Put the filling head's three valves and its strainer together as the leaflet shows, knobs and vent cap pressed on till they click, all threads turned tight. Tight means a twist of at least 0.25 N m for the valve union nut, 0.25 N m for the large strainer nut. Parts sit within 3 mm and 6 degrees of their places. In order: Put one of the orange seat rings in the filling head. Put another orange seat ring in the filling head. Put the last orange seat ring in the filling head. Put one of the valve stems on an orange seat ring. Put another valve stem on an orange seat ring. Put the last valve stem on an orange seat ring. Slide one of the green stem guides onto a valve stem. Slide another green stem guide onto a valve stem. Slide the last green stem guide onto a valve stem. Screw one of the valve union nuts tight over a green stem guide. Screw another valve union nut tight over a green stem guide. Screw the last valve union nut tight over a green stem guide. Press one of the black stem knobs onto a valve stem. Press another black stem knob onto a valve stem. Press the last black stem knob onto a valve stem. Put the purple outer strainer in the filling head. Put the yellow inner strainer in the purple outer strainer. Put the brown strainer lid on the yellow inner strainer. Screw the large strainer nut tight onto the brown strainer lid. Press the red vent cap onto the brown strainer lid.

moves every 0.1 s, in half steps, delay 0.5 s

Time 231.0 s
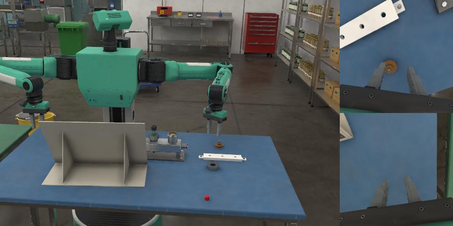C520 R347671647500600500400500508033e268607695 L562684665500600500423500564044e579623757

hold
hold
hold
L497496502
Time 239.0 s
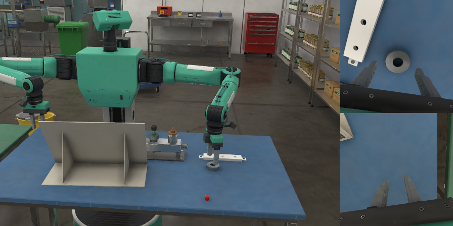C520 R347671647500600500400500508033e268607696 L553692612500600500522500402080e581618700

L500508503
L500528503
L498540501
L498536501
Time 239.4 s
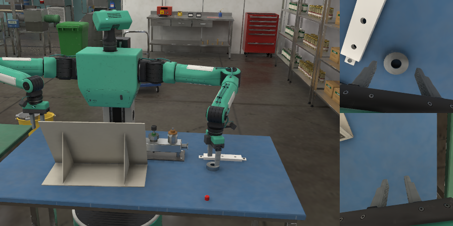C520 R347671647500600500400500508033e268607696 L554692611500600500525500403080e581618699

L498524501
hold
hold
hold
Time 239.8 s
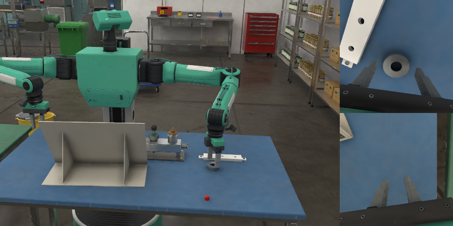C520 R347671647500600500400500508033e268607696 L554696612500600500525500403080e581618699

L498498501500500500462
hold
hold
hold
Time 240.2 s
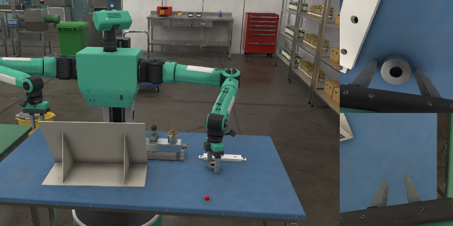C520 R347671647500600500400500508033e268607696 L554701612500600500525500403080e580619698

L498488504
L497470505
L484446512
L464424523
